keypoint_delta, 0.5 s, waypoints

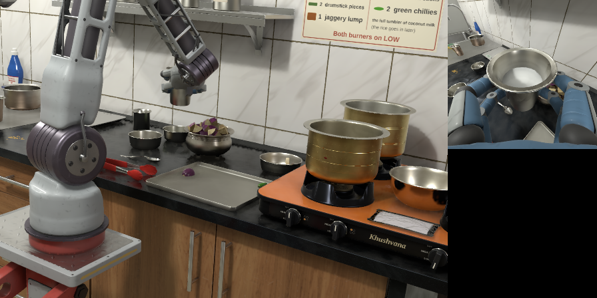R -107 257 1595, -22 34 91, 97 0 24, 62, tips 18 -39 146, 18 39 146, -18 36 146, -18 -37 146. Camera 509, 2 27 96, 100 -6 0

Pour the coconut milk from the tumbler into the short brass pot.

R562474421591501531565500478t500519496i500474494m500472492r500528492
